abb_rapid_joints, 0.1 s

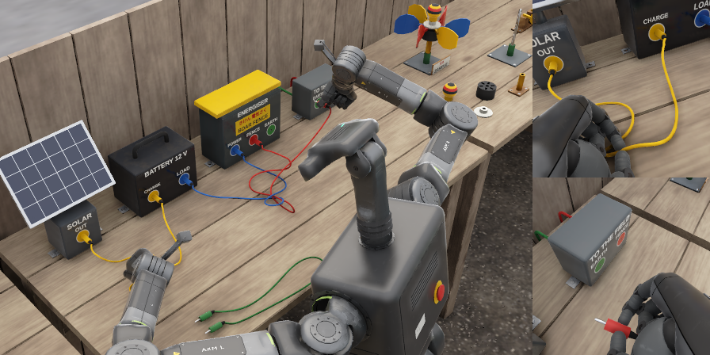R joints 146 91 -113 99 -113 95 -71, 458 -587 119, 44 24 -87, -7 -95 -29, 2, tips 19 34 106, 19 56 108, 7 45 63, -10 43 56, -22 42 51. L joints 109 47 -106 110 65 -36 71, 550 75 2, -4 -42 -90, -97 25 -7, 0, tips 18 -38 106, 19 -53 108, 6 -45 63, -10 -43 56, -22 -42 51. Torso joints 155. Base. Camera -244 975 1236, 38 -68 -63, -87 -49 0
T_ROB_R: MoveAbsJ [145.5,91.0,-112.6,98.9,-112.8,94.5,-71.5], vmax, fine, tool0;
T_ROB_R: g_MoveTo 1.7;
T_ROB_R: Set_thumb [19.0,34.1,106.1];
T_ROB_R: Set_index [18.8,56.5,108.4];
T_ROB_R: Set_middle [6.5,45.1,62.6];
T_ROB_R: Set_ring [-10.0,42.6,55.8];
T_ROB_R: Set_little [-21.7,41.8,51.1];
T_ROB_L: MoveAbsJ [109.3,47.3,-106.4,110.4,64.5,-35.6,71.4], vmax, fine, tool0;
T_ROB_L: g_MoveTo 0.0;
T_ROB_L: Set_thumb [18.3,-38.0,106.1];
T_ROB_L: Set_index [18.9,-52.7,108.3];
T_ROB_L: Set_middle [6.5,-44.8,62.5];
T_ROB_L: Set_ring [-10.0,-42.6,55.6];
T_ROB_L: Set_little [-21.8,-41.7,50.8];
Set_torso [155.4];
Set_base [0.0,0.0,0.0];

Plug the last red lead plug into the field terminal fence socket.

T_ROB_R: MoveAbsJ [143.0,93.2,-111.3,90.0,-114.8,91.4,-75.2], vmax, fine, tool0;
T_ROB_R: g_MoveTo 0.0;
T_ROB_R: Set_thumb [19.3,38.3,103.9];
T_ROB_R: Set_index [19.5,51.6,106.1];
T_ROB_R: Set_middle [6.6,44.8,62.8];
T_ROB_R: Set_ring [-10.1,42.7,55.6];
T_ROB_R: Set_little [-21.1,41.0,51.4];
T_ROB_L: MoveAbsJ [109.3,47.2,-106.4,110.3,64.7,-35.6,71.3], vmax, fine, tool0;
T_ROB_L: g_MoveTo 0.2;
T_ROB_L: Set_thumb [18.9,-48.5,100.5];
T_ROB_L: Set_index [21.7,-41.1,101.0];
T_ROB_L: Set_ring [-10.4,-42.1,55.7];
T_ROB_L: Set_little [-21.4,-41.4,51.3];
Set_base [0.1,-0.1,0.0];
